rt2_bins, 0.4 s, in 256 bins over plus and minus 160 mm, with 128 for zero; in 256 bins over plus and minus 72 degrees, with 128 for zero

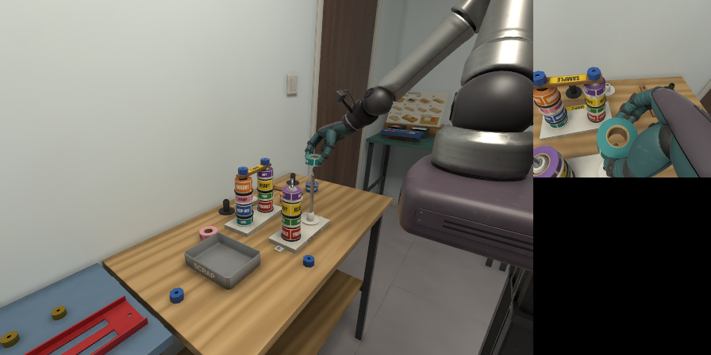R 457 -134 1043, 22 43 -87, 88 -47 -1, 49, tips 14 14 124, 24 78 125, 6 78 125, -10 42 56, -22 42 51. Base. Camera 61 599 1283, 59 -73 -35, -78 -63 0

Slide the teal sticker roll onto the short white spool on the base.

0 129 128 110 127 127 131 163 128 128 128 128 128 128 128 128 128 128 128 128 128 128 128 128 128 128
